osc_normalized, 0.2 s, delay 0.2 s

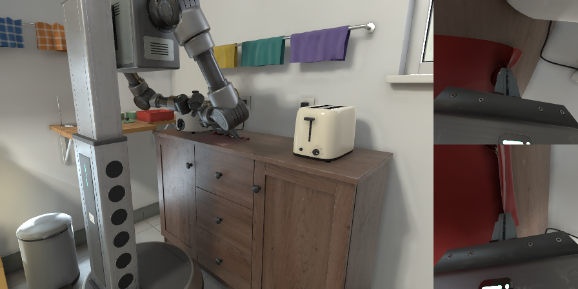R 516 -122 824, 67 -5 -74, 74 -5 67, 2. L 545 35 838, 66 -5 -75, 74 -6 67, 2. Base. Camera -480 -952 1080, 70 68 -23, 70 -72 -1

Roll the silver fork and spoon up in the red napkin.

[-0.005, 0.002, 0.006, 0.000, 0.000, 0.000, 0.90, -0.018, 0.003, -0.002, -0.004, -0.014, -0.001, 0.91, 0.000, 0.000, 0.000]
